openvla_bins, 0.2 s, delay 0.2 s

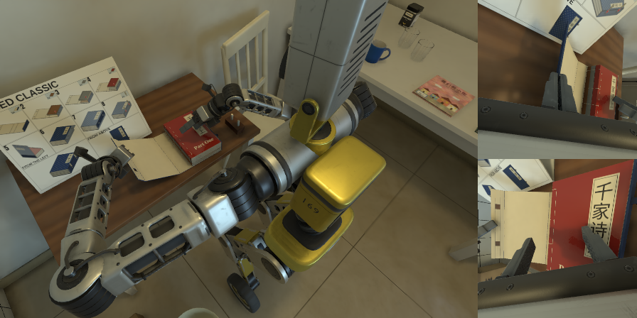R -177 -114 956, -75 44 49, 41 -26 87, 75. L -375 -5 859, -12 -21 97, 71 -70 -6, 2. Base. Camera 821, 6 -57 -82

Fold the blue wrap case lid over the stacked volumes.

128 110 104 117 134 123 174 149 108 126 129 129 128 93 128 128 128
